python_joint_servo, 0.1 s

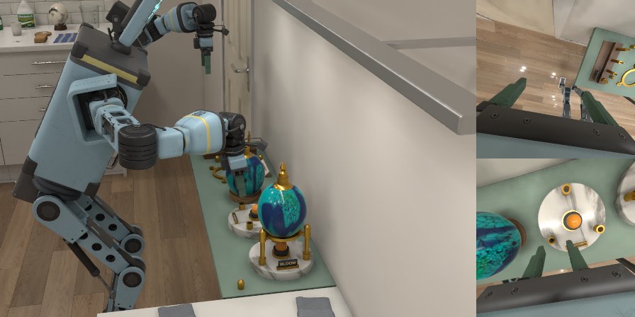R joints 126 80 -101 118 84 -80 40, 444 -408 900, 15 -1 -99, -1 -100 1, 42. L joints 142 62 -89 112 -71 106 -128, 435 319 1079, 0 0 -100, 0 -100 0, 110. Torso joints 391. Base. Camera 176 -1940 1694, 15 90 -41, 99 -17 -1
right.servo_j([2.195, 1.391, -1.770, 2.066, 1.460, -1.393, 0.694])
right.gripper.move(0.042)
left.servo_j([2.471, 1.090, -1.557, 1.953, -1.245, 1.845, -2.232])
left.gripper.move(0.110)
torso.move(0.391)
base.move(0.000, 0.000, 0.000)

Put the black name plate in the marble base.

right.servo_j([2.230, 1.375, -1.803, 2.238, 1.445, -1.417, 0.880])
right.gripper.move(0.037)
left.servo_j([2.469, 1.091, -1.558, 1.953, -1.247, 1.843, -2.233])
